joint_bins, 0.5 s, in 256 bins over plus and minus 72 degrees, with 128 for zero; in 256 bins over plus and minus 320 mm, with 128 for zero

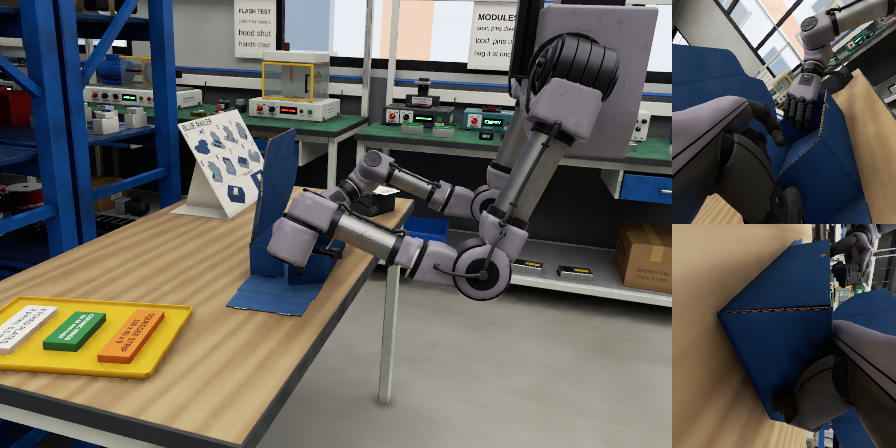R joints 8 -5 102 37 -68 -104, 565 -135 29, 72 1 -70, 4 100 6, 3, tips 14 38 123, 21 56 124, 5 57 125, -12 59 121, -32 64 109. L joints 14 10 95 78 -81 -67, 513 115 65, 15 -56 -82, -22 79 -58, 29, tips 16 -16 108, 24 -76 110, 5 -43 75, -11 -40 66, -27 -37 59. Torso joints 444. Base. Camera 215 1202 498, 19 -93 -30, -98 -21 4

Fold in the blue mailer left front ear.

128 128 128 128 128 128 0 128 128 128 128 128 128 128 128 128 128 128 128 128 128 128 136 111 118 117 113 121 75 128 128 128 128 128 128 128 128 128 128 128 128 128 128 128 128 128 128 128
